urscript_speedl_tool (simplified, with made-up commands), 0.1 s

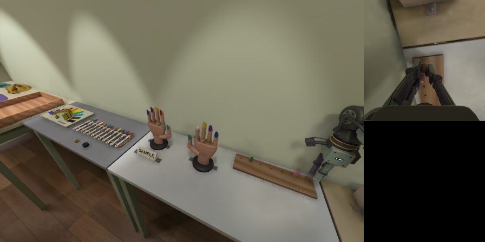R 505 452 331, 0 100 0, -57 0 -82, 15. Base. Camera 1319, 0 54 84, 100 0 0

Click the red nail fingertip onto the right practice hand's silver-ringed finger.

speedl(in_tool([-0.070, 0.035, -0.185, 0.01, 0.00, -0.09]), a=5)
rq_move(254)
set_base([0.000, 0.000, 0.00])
